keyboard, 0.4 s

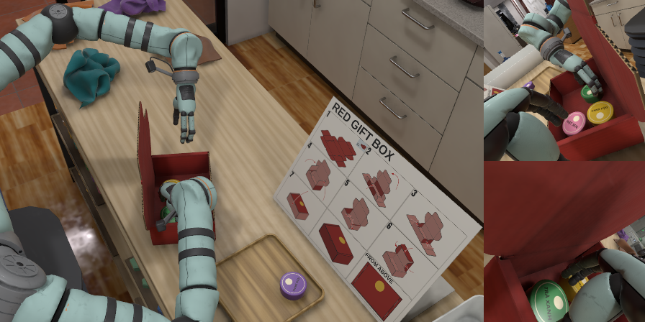R -160 1007 769, -5 99 9, -50 -10 86, 69, tips 12 -2 105, 18 80 106, 3 80 105. L -148 924 953, -21 96 -17, -37 9 92, 62, tips 12 -2 104, 18 -76 105, 4 -76 105. Base. Camera 1897, 0 74 68, 100 0 0

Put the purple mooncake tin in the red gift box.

R> d22 r51 s12 e1 z4 thumb 0 -2 0 index 0 1 0
